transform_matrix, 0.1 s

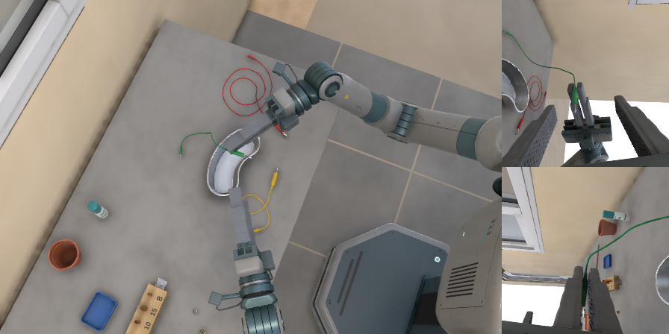R 661 -74 1050, 54 83 -15, -10 -12 -99, 9. L 593 43 1085, 54 -83 -10, 18 0 98, 80. Camera 481 262 2119, 11 -27 -96, -93 -38 0
right matrix: 0.837 -0.102 0.538 0.661 -0.547 -0.118 0.829 -0.074 -0.022 -0.988 -0.155 1.050; gripper: 0.009
left matrix: 0.820 0.179 0.543 0.593 0.553 -0.003 -0.833 0.043 -0.148 0.984 -0.102 1.085; gripper: 0.080

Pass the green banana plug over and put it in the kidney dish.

right matrix: 0.887 0.015 0.461 0.667 -0.441 -0.268 0.857 -0.080 0.136 -0.963 -0.232 1.039; gripper: 0.000
left matrix: 0.821 0.178 0.542 0.591 0.552 -0.003 -0.834 0.059 -0.147 0.984 -0.101 1.094
